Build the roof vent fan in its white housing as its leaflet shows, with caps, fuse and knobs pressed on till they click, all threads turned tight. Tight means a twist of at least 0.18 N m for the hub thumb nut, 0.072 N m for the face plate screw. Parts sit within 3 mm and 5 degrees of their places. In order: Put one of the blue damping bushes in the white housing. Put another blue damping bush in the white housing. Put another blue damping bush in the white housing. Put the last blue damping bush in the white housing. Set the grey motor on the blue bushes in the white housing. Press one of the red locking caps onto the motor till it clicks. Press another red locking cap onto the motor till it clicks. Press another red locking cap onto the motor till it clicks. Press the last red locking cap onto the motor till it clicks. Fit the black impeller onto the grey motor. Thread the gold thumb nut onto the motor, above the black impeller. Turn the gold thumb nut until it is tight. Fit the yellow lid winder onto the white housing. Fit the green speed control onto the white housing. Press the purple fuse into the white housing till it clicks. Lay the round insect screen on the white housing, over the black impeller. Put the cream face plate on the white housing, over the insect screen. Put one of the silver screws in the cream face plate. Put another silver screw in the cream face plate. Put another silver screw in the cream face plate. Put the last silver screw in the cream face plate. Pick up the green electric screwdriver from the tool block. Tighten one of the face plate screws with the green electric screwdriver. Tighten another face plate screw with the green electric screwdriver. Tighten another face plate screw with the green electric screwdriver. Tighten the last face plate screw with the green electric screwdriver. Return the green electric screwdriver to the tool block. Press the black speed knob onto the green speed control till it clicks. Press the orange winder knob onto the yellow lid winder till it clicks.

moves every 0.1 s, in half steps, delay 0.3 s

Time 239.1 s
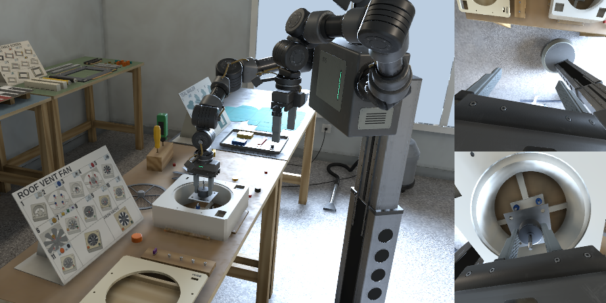C522 R484701629501600500406501534043e507600677 L543608550500600500544500590110e588527509

hold
hold
hold
R502500500
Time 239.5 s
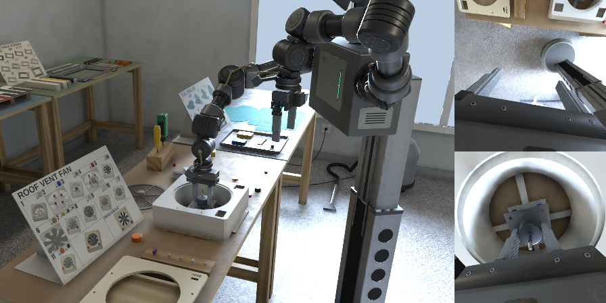C522 R484705630499600500405499532043e508602676 L543608550500600500544500590110e588527509

R501504502
R501508502500500498500
R501510502
R502510500
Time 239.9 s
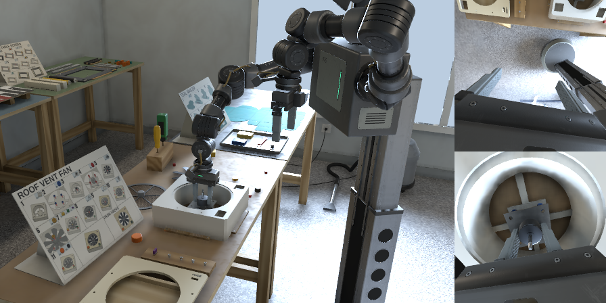C522 R484705630499600500405499532043e508603676 L543608550500600500544500590110e588527509

R502508499
R502508499
R500508500
R500508500
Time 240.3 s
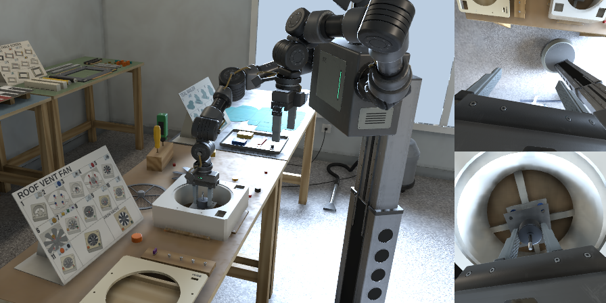C522 R484708630500600500405500532043e509605675 L543608550500600500544500590110e588527509

R500508500
R502510500
R500510500
R500508500
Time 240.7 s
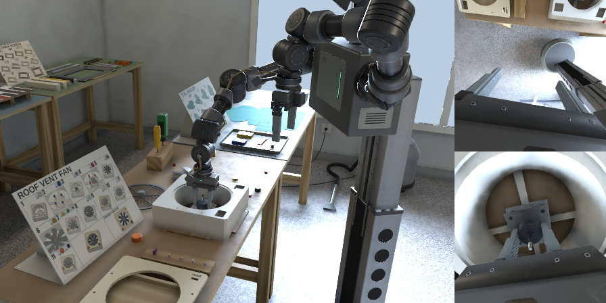C522 R484710630500600500405500532043e509606674 L543608550500600500544500590110e588527509

R500508500
R501506502
hold
hold
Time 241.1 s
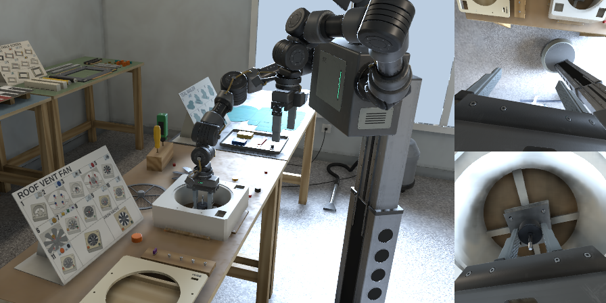C522 R484712630500600500405500532043e510608673 L543608550500600500544500590110e588527509

R500500500
hold
R500502500500500500513
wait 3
R500496500
